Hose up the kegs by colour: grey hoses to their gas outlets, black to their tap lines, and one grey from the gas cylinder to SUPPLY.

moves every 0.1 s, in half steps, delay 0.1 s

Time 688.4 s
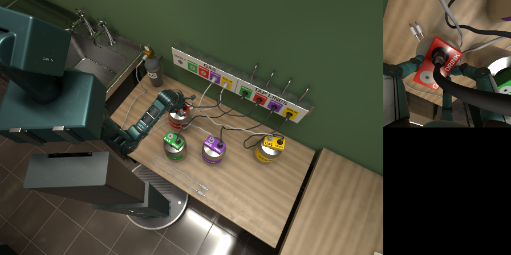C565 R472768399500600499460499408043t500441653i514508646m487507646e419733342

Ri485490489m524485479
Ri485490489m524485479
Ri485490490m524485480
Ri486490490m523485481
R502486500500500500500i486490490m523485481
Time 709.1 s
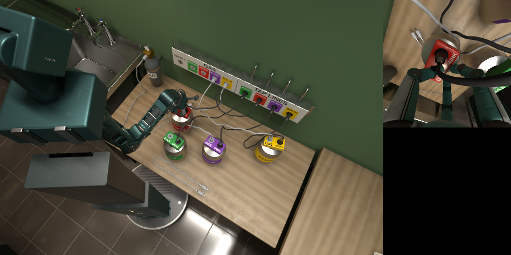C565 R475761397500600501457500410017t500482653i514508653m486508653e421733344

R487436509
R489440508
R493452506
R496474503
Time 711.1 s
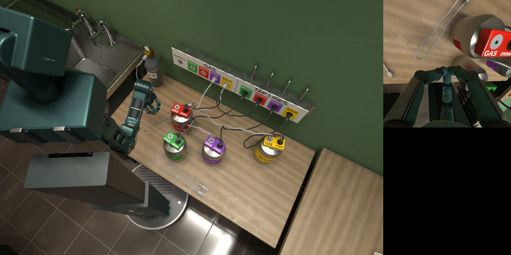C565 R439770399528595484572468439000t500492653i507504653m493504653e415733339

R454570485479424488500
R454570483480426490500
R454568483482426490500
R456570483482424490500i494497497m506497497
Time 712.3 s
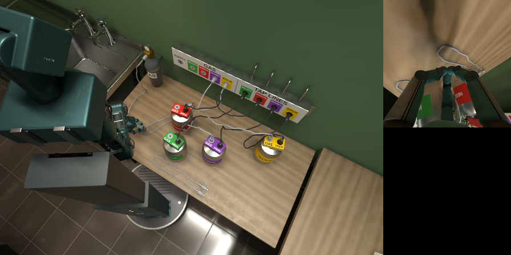C565 R417806391553584514558452566000t500492653i507504653m493504653e416733333

R498504500
hold
hold
hold
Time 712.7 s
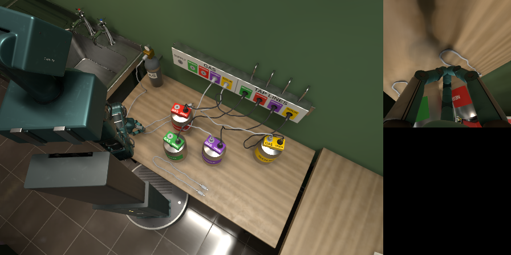C565 R416807391553584515554453570000t500492653i507504653m493504653e416733334

hold
R514514509
R526528519
R534538526
R532540524
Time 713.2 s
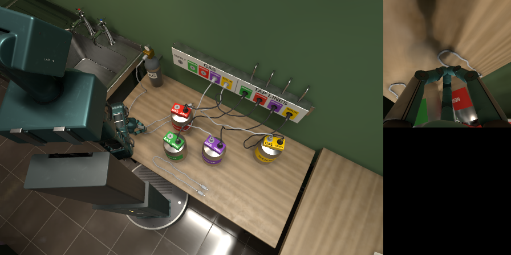C565 R419810392553584515555453569000t500492653i507504653m493504653e415733336

R519538514
R502530502
R481518488
R465510477t500510494i485492490m515492490
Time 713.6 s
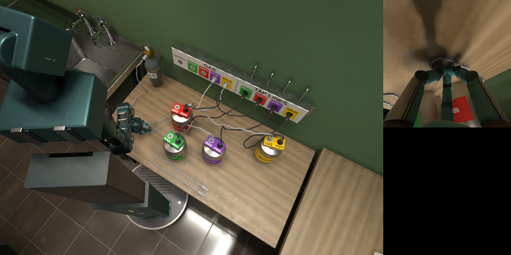C565 R423817395553583515554453569000t500494652i507504653m493504653e414733340

R452510467t500524482i467481469m533481469
R445508462t500536467i456474443m544474443
R441506459t500538464i455474438m545474438
R440504457i455474440m545474440
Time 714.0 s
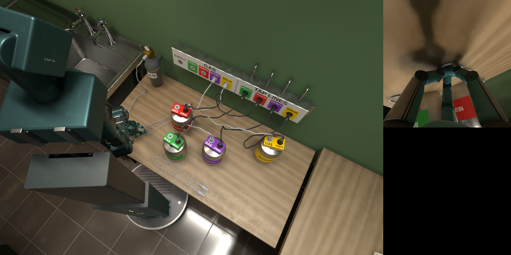C565 R415818391554583515554452569000t500495650i506503652m494503652e414733338

R438504456t500538465
R438504458
R438502458
R439502460
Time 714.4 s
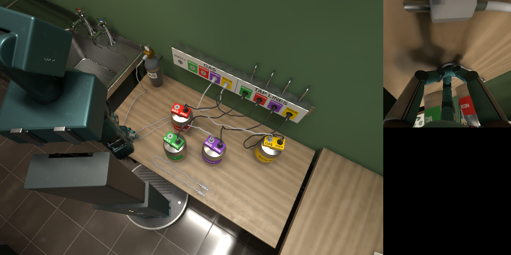C565 R403818382554583516554452569000t500496650i505503652m495503652e415733337

R443502461
R450498465
R475484479
R501468496m545474440
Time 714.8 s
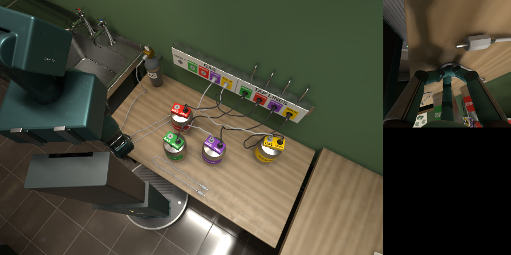C565 R390818374553583515554453569000t500496650i505503652m495503652e414733338

R522462506t500539465i455474440
R533466512
R555478521500500500500
R574488532
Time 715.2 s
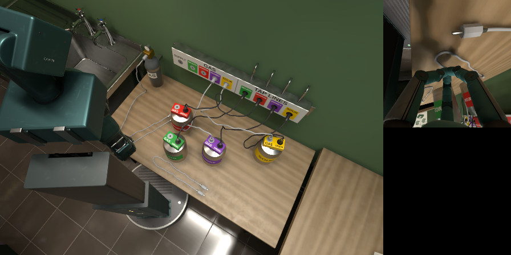C565 R394811375553584515555453569000t500495650i505503652m495503652e417733335

R589496537
R600496539t500537467i456475444m544475444
R605496542t500532473i460477454m540477454
R605494542t500527478i464479463m536479463
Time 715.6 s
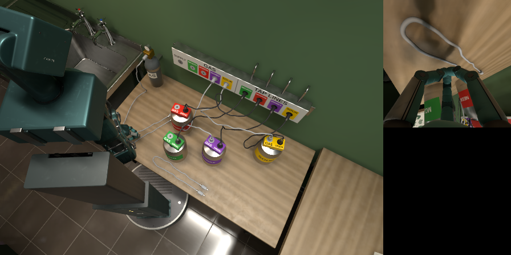C565 R411810382552584515555454569000t500495650i505503652m495503652e418733330

R601494545t500522484i470483472m530483472
R596494541t500516488i477486480m524486480
R578496533t500510493i484491488m516491488
R556498523t500504497i492495494m508495494
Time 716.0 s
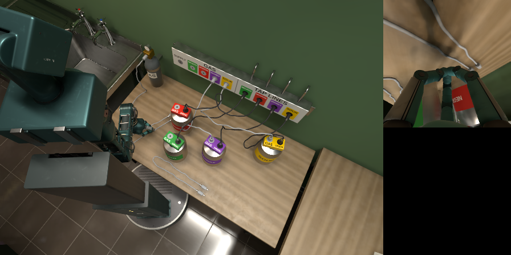C565 R432808391552584515555454569000t500494650i506503652m494503652e415733331

R529498514t500499500i498499499m501499499
Ri498499499
Rt500493501i503502501m497502501
R500500500t500497501i501501501m499500501
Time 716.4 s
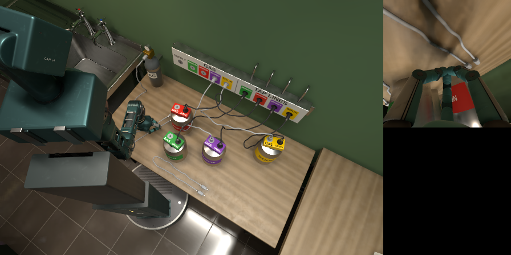C565 R440808394552584515555453569000t500492651i507504652m493504652e414733334

R502502502t500498501i500500501
R518508510t500500501i499499500m501499500
R535516521t500501501i498499500m502499500
R547522529i498499500m502499500
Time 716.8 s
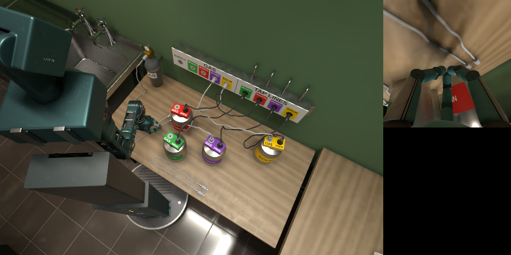C565 R441809395553584515555453569004t500488652i508505653m492505653e414733335

R549526531t500503500
R539528523t500504499i498499499m502499499
R525530513t500504500i498499499
R512530508t500504500
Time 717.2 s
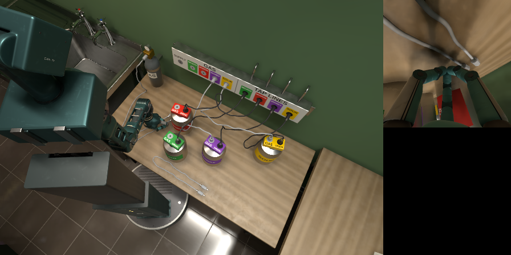C565 R450814400553584515555453569001t500491652i507504654m493504654e416733344

R502526512t500501499i497498498m503498498
R488516523t500502498i494496497m507496497
R475514538t500516489i474485480m527485480
R467512546t500530476i459477456m541476455
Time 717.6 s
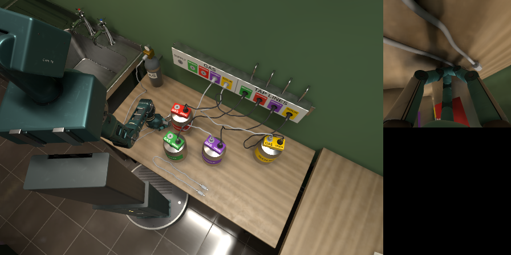C565 R451818403553583515554453569000t500494651i507504653m493504653e417732349

R463512546t500538465i454474438m546473436
R460510545t500537466i455474439m546474438
R458510543i455474440
R456510544
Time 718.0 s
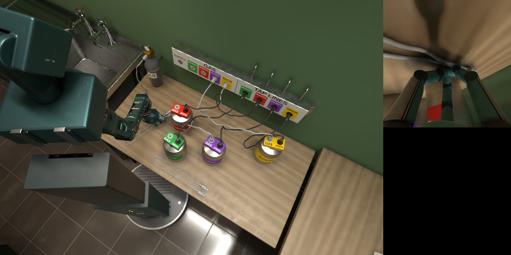C565 R445818411554583515554452569000t500495650i505503651m495503652e417731357

R457506541t500537467
R469494529
R482480514
R494464499
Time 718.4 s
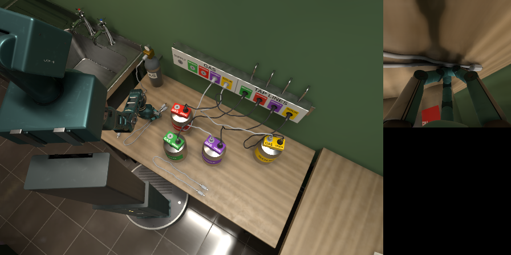C565 R437817419553583515554453569000t500495650i505503652m495503652e415729364

R498458492
R500472492
hold
R500500502
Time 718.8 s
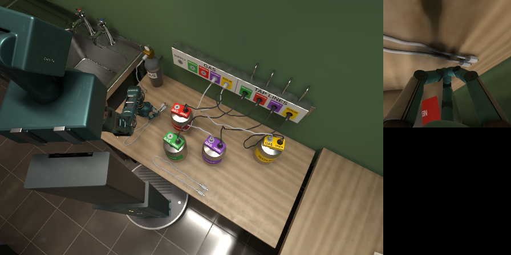C565 R436811418553584515555453569000t500495650i505503652m495503652e415730361

hold
Rt500533472i457475449m543475448
Rt500528477i462478458m539478457
R500498500503504504500t500523481i466480465m534480464
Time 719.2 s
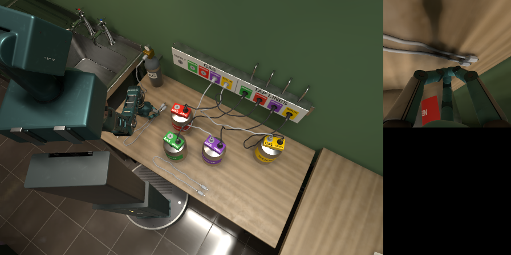C565 R436811419553584515555453570000t500495650i505503652m495503652e415730361

R501496506510514508500t500505493i485492485m515491485
R504496511517526515500t500482501i512507499m488507499
R508496517523536522500t500474503i523513502m477513502
R510494518528544527500
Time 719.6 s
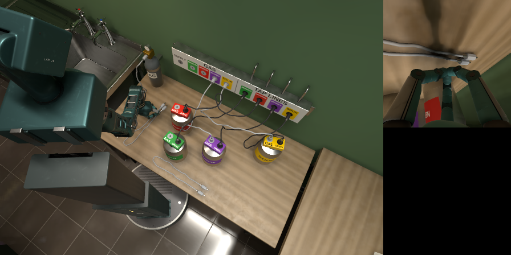C565 R437810420548586516566452558008t500485649i509505649m491505650e416730359

R512492518531550530500t500489502m486508502
R513492516533552530500i505503501m495503500
R515494513533552530500t500500501i501500500m499500500
R516496509530548527500t500501500
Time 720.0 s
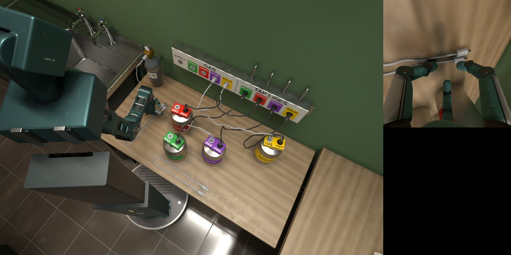C565 R439809423537591519588459525047t500468652i527516653m473516653e418731355

R516498507527542523500m501499499
R513500505522536520500t500501500i499499499
R511500502518528517500
R507500503512520510500
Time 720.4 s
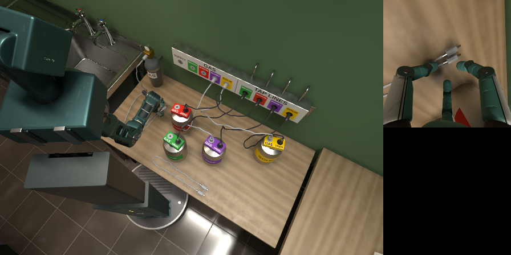C565 R441809425528592526596474490045t500469652i527515653m474515652e419732349

R504500501507512505500t500501500i499500500m501499500
hold
hold
hold
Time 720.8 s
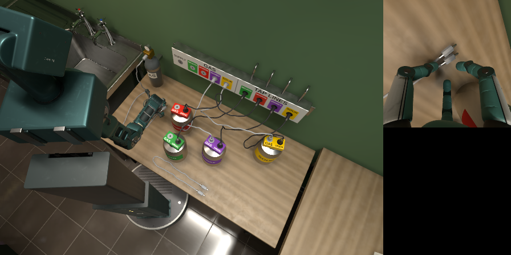C565 R442809426526592529596480478042t500471652i526515652m475515652e419732347

hold
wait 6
R509506504502502500500
R517510511504504499500
R519512512504504499500
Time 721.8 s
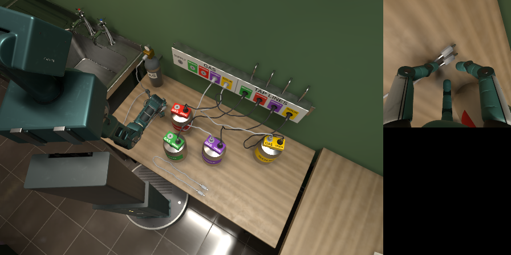C565 R443809426526592530595480478042t500471652i526515652m475515652e419732348

R517514511502504500500
R509520506
R503528504
R500526500
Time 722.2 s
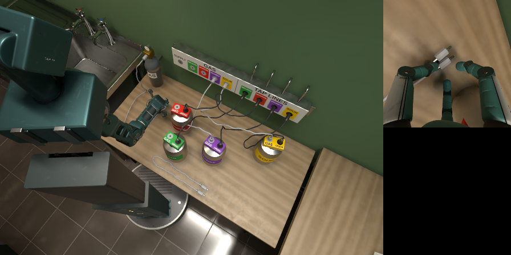C565 R446813428527591530595480475042t500471652i526515652m475515652e421732351

R498518500
R491508506
R484506513t500499501
R480504521
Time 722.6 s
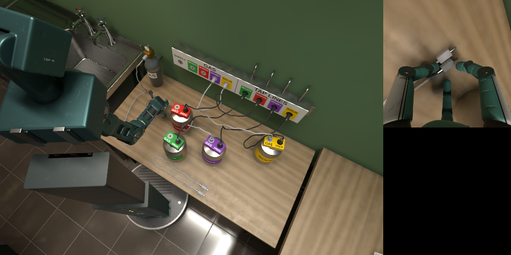C565 R445816429527591531595480475041t500473651i526515652m475515652e421731353

R478500521t500497502
R484486513t500495502
R495472503t500500501i498499500m502499500
R499466486t500505500i496498500m504498500
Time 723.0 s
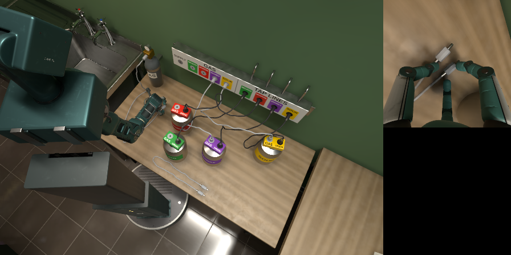C565 R442814432527591530595480475042t500471653i525515652m475514652e421731354

R503466473i496498500
R503470467t500505500i496498500m504498500
R503476473i496498500m504498500
R501486484t500510496i488493495m512493495
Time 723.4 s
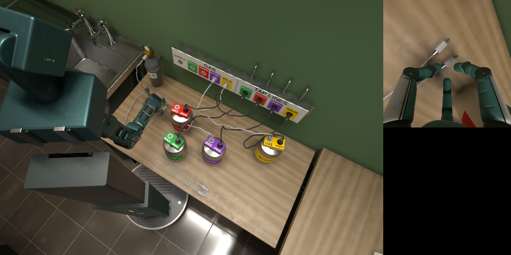C565 R442807427527591531595480475030t500478653i521512652m479512652e419732348

Rt500501500i499499500m501499500
Rt500498501i501501501m499501501
hold
hold
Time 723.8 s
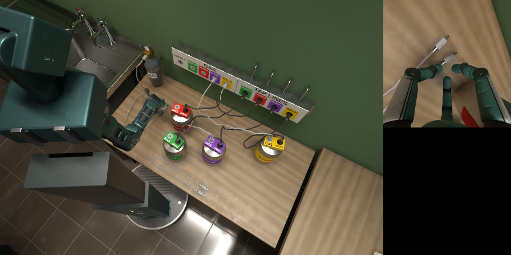C565 R442806426527591530595480475024t500480652i518510652m483510652e418733346

hold
R506512509500498500500
R510526520500496500500
R511530524500496500500
R511528522500496500500
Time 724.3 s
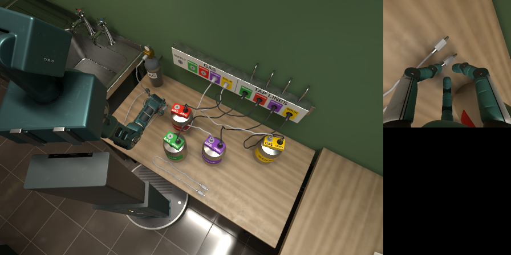C565 R444809428527591531595480477025t500479653i518511652m482510652e420732350

R507528513
R503530504
R500528498
R500522500
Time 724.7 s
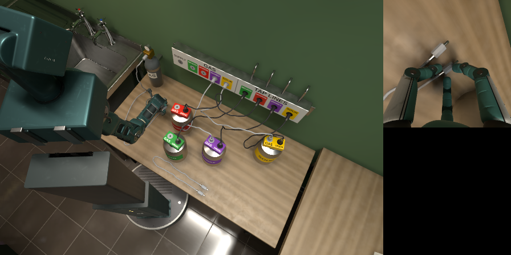C565 R445815431526591531595480478025t500479653i518511652m482510652e422731354

R502518502
R505516503
R507514507496500503500i501501503
R507514507
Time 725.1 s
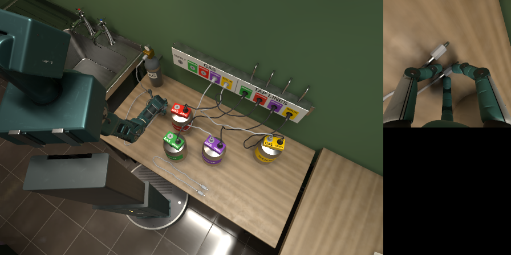C565 R445816432527590533595479478025t500479653i518510650m482510652e422731356

R505512503498500502500
R502508500502500498500t500502500i499500500m502499500
R502508498509500492500t500503501m503498501
R502508498514500487500t500503501i500500499
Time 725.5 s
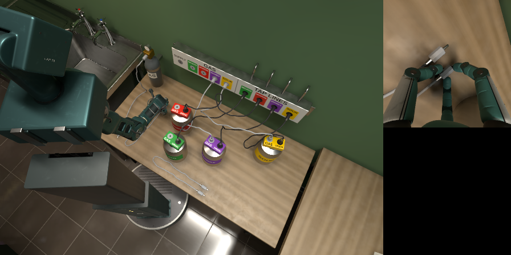C565 R446817433527590533595480478025t500481652i520511653m482510652e423730357

R502508500519500482500t500501499i493496497m503498498
R502510500522500479500t500505497i488493495m508495495
R500510498526500476500t500508495i485491493m512493493
R497508496524502479500i490494495
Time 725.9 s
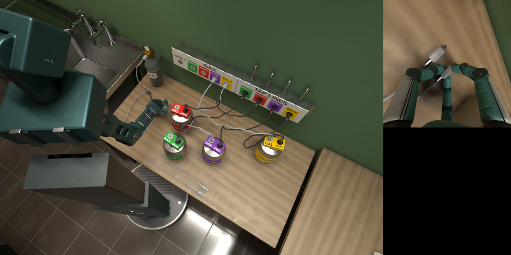C565 R446817433536582544593472475019t500483651i515509651m484509651e420732351

R497506495515502485500t500507497i492495496
R499506496m511493494
hold
hold
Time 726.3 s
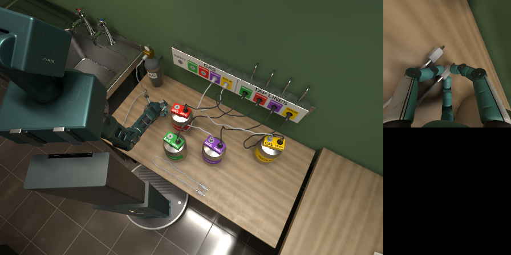C565 R446817433545572553589466471017t500483651i514508651m485509651e417733346

R500500498t500518490i479488486m523485484
R500492498t500531479i464479468m537477466
R500482500t500539470i458476454m543474452
R500474500t500535475i464479464m539476461
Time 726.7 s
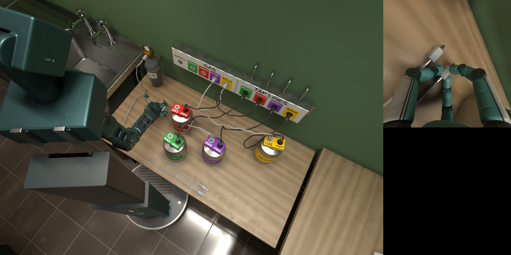C565 R446816433545572553589466471014t500484650i511507650m486508650e417733345

R497476496t500527481i473484471m537478465
R500474498t500530477i476486472m541476458
R500480500t500534473i474485468m540477455
Rt500493505i513508511m495503505
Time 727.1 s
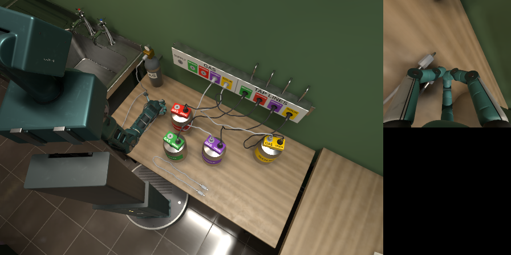C565 R446811433545572553589466471000t500489648i498499642m490506648e416733342

Rt500495505i511506511m498501505
Rt500497504i510506510
Rt500503501i503501504m503498501
Rt500505500i497498501m505497500
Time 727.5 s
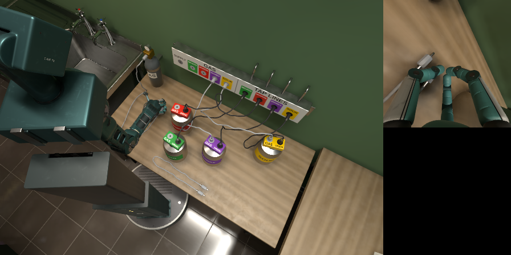C565 R446810433545572553589466471008t500485653i507504652m488507653e416733342

Rt500506500m505497500
Rt500505500m505497500
R495496495495498505500t500495500i508505499m495503499
R485490485484492511500t500488500i512507499m490506499
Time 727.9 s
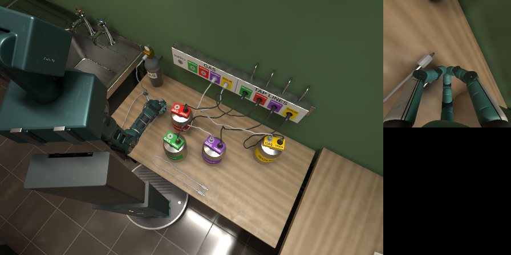C565 R446810433545572553589466471001t500490653i506503654m492505654e416733342

R479484476475488517500m490506499
R477484470471488520500t500494500
R483486469473488520500i503502500
R488488472477488517500
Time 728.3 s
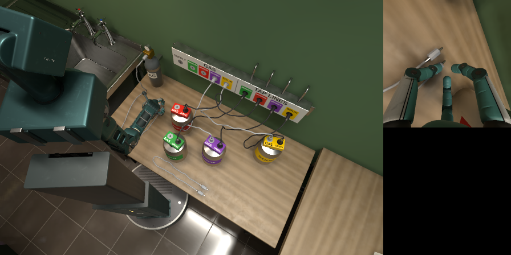C565 R442808428533583544594472482024t500479653i517510652m483510652e416733342

R494492479482490512500
R497496486489494508500
hold
R500500498
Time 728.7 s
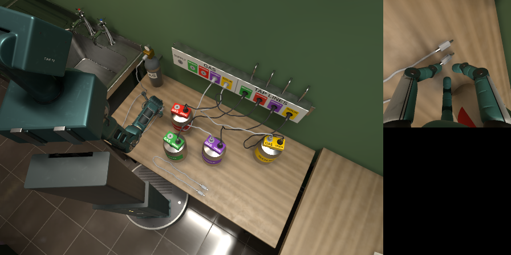C565 R440806423523591535597479492026t500479653i518511652m482511653e417733344

R498500498498500500500
hold
hold
hold
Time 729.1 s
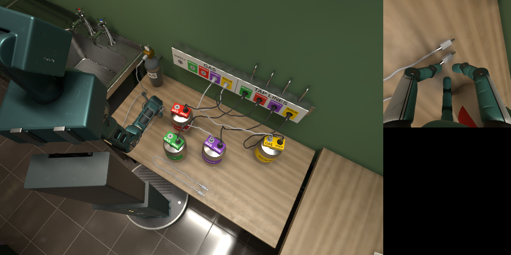C565 R440806423522591534598480492026t500479653i518511652m482511653e417733344

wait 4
R502514510500498500500
R502526520500496500500
R503530524500494500500
R502528520500494500500
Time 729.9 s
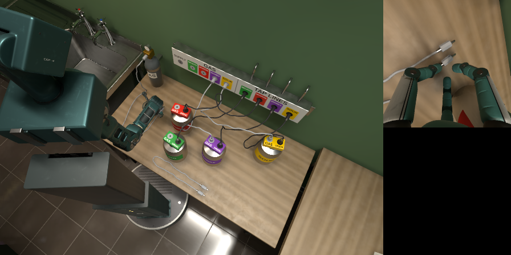C565 R440809424521591534598480493026t500479653i518511652m482511653e418733347

R500528512
R501530504
R500528498
R500524500
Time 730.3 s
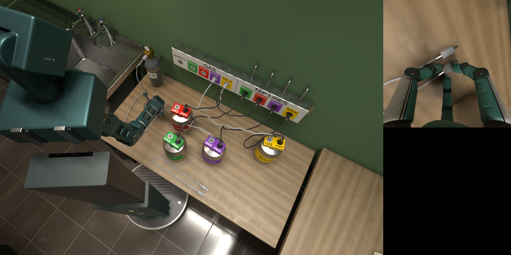C565 R440815427521591535598480496026t500479653i518511652m482511653e421732352

R500518502
R503518504i500500502
R505514505
R505510505i495497500
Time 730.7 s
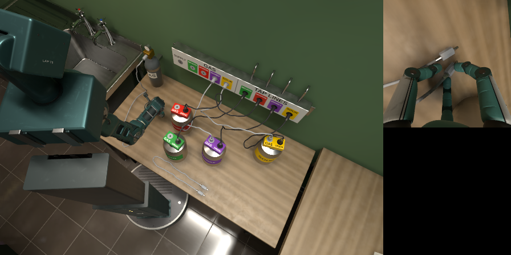C565 R441816429521591536598479496029t500479652i522513653m482511653e421731353

R505508503500500500500
R502508500502500498500t500502500i499499500m502499500
R502510498507500494500t500504500m504498500
R502510500514500491500t500504500i501500500
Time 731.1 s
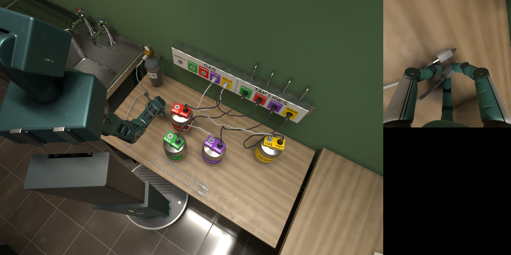C565 R442817430522590538597478496024t500481652i519511653m483510652e421731353

R500510500522502487500t500499501m504498500
R500510498527502482500m504498501
R499508496529500482500t500501500i495497498m502499499
R499508496527500482500t500505498i489494495m506496496
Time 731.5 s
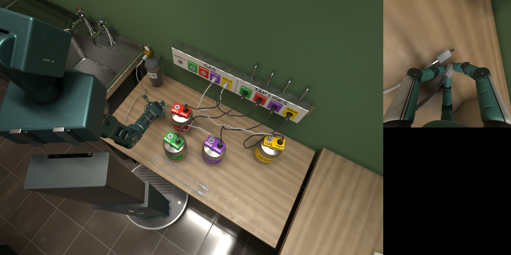C565 R442817430529582550595472491020t500484651i520512653m487508652e419732347

R500508498518500488500t500509496i485491493m511494493
Ri488493494m512493493
hold
hold
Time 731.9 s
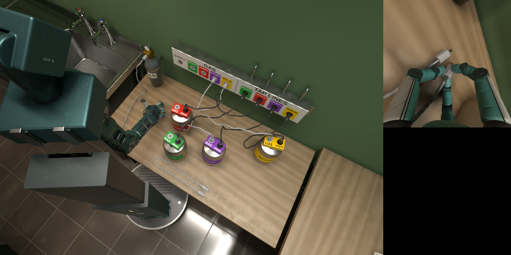C565 R442817430535572560593465487016t500486651i517510651m487507651e416733342

R502498500t500518490i477486485m524486483
R502492500t500531478i462478466m538478463
R502482500t500536472i458475457m542476454
R500474500t500531478i462478467m537478464
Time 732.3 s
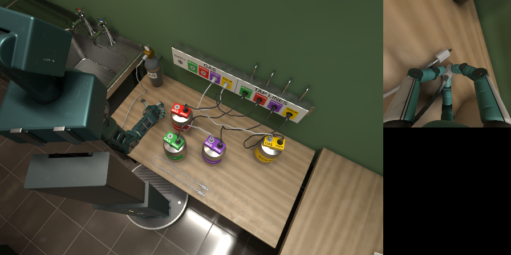C565 R442816430535572560593465487013t500487650i515509651m489507650e416733341

R498470500t500527482i466480472m533480470
R498472500
R500482500m533480470
hold
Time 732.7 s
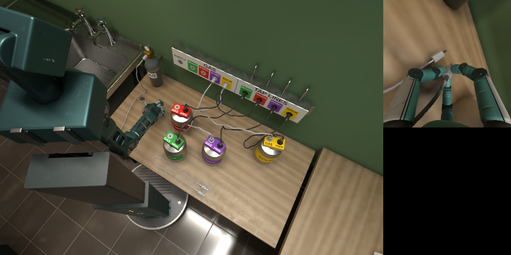C565 R442810430535572560593465487013t500487650i515509651m489507650e415733339

hold
R500500500
hold
hold
hold
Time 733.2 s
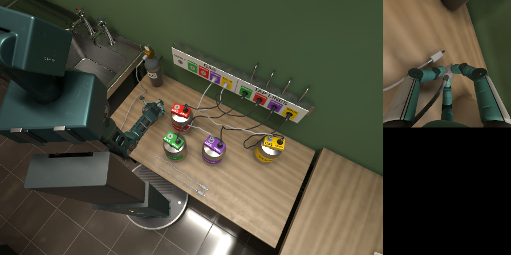C565 R442810430535572560593465487013t500487650i515509651m489507650e415733338

hold
Rm533480470
R502494502502498498500m533479470
R506474511504494491500m533479470
R512450520509488482500i467480472m533479470
R518426529513482473500i467480472m533479470
